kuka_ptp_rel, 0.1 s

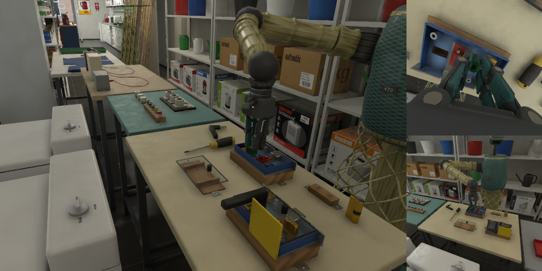R joints 103 30 71 101 99 76 59, 737 -31 91, 0 0 -100, 16 -99 0, 18. Torso joints 638. Camera 1216 625 452, -38 -83 -40, -91 41 2

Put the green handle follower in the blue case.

PTP_REL {A1 -0.12, A2 -0.04, A3 -0.11, A4 -0.02, A5 -0.12, A6 -0.15, A7 0.03}
GRIP(0.0)
